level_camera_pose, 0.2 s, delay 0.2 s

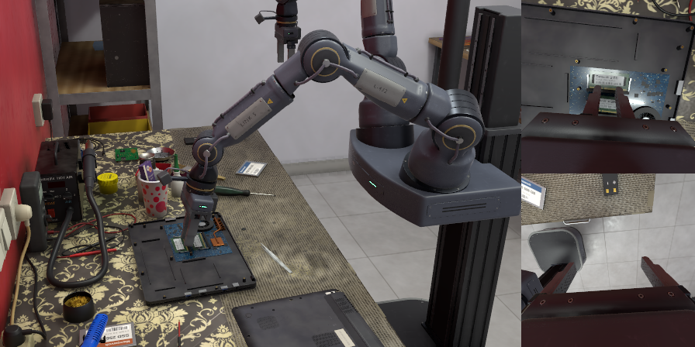R 84 491 1977, 0 100 0, -23 0 97, 110. L -162 719 1245, -24 97 -8, -30 0 95, 24. Base. Camera 747, 0 41 91, 100 -1 0
R521623744500600500477500597110 L459680561476597492470500595024 B500500500

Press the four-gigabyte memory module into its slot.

L460680562
